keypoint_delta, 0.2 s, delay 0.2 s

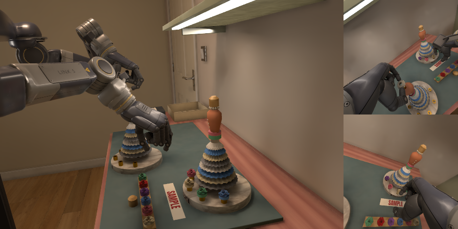R -60 253 597, 3 98 17, 99 0 -15, 22, tips 15 21 124, 16 72 125, 6 43 75, -10 40 66, -21 39 60. L -155 134 804, 0 99 -15, -100 0 -2, 11, tips 18 -29 106, 18 -64 108, 6 -45 63, -10 -43 56, -22 -42 51. Base. Camera 1245, -2 27 96, 100 7 0

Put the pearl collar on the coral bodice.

R500500500496499500505499499t500500501i500500500m500500500r500500500l500500500 L501511501510500500489499499t499497498i501506498m500500500r500500500l500500500
